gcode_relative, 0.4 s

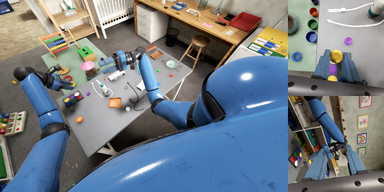R 549 -56 291, 0 100 0, 0 0 100, 43. L 698 176 114, 16 -42 -89, -99 -9 -14, 27. Base. Camera 89 -34 690, 45 -26 -86, -50 -87 0

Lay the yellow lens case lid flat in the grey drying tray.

T2 G91 G1 X0.5 Y54.2 Z-20.6 A14.7 B4.9 C-1.2 S19.2
